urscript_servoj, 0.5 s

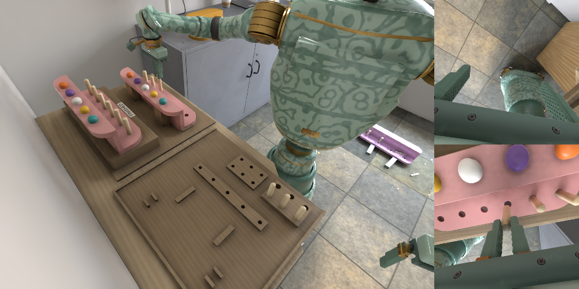R joints 128 136 -103 106 121 -134 42, 118 -641 135, 1 1 -100, -36 -93 -1, 14. L joints 75 49 -74 95 113 -112 80, 498 278 111, 0 0 -100, 0 -100 0, 110. Torso joints 368. Base. Camera 797 -83 638, -63 -25 -74, -42 91 5
servoj([2.2368, 2.3709, -1.7988, 1.8545, 2.1077, -2.3403, 0.7261]) # right
rq_move(222) # right
servoj([1.3175, 0.8508, -1.2937, 1.6532, 1.9808, -1.9504, 1.4041]) # left
rq_move(0) # left
set_torso([0.368])
set_base([0.000, 0.000, 0.0000])

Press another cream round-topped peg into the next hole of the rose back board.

servoj([2.2827, 2.3941, -1.8429, 1.8449, 2.0411, -2.3203, 0.6875]) # right
rq_move(254) # right
servoj([1.3211, 0.8517, -1.2942, 1.6555, 1.9843, -1.9534, 1.4071]) # left
set_torso([0.367])
set_base([0.000, 0.000, 0.0002])
